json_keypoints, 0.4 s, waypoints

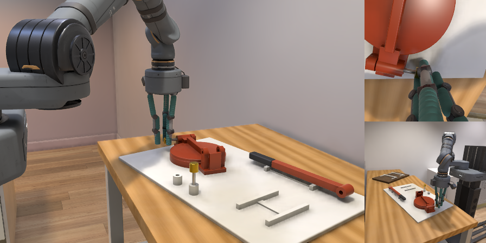R 506 296 44, 0 0 -100, -53 -85 0, 21. Base. Camera 183 -650 353, 36 90 -25, 93 -37 0
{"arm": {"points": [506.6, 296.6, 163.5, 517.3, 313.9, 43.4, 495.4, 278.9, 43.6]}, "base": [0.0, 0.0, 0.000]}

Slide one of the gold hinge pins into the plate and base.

{"arm": {"points": [525.8, 294.9, 164.2, 535.8, 308.5, 44.4, 519.0, 281.4, 44.1]}, "base": [-0.1, 0.0, 0.000]}
